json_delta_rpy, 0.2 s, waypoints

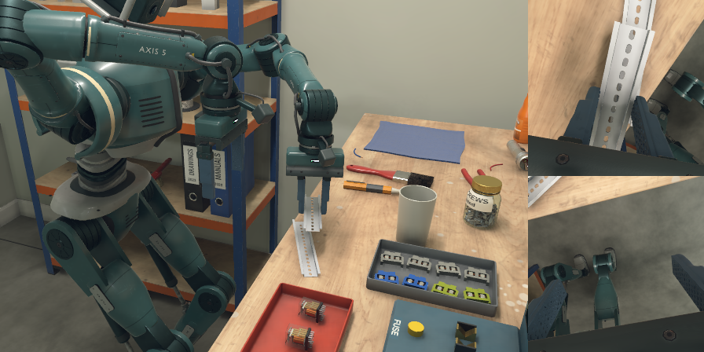R 401 -265 186, 0 0 -100, 0 -100 0, 110. L 523 -110 70, 3 -10 -100, -96 -29 0, 34. Camera 760 -1007 576, -32 84 -43, 93 36 0

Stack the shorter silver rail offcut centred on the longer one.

{"right": {"position": {"x": 0.0, "y": 0.1, "z": 0.0}}, "left": {"position": {"x": 1.3, "y": -31.6, "z": -20.0}, "rotation": {"roll": 0.0, "pitch": 0.0, "yaw": 2.5}, "grip": 0.00}}
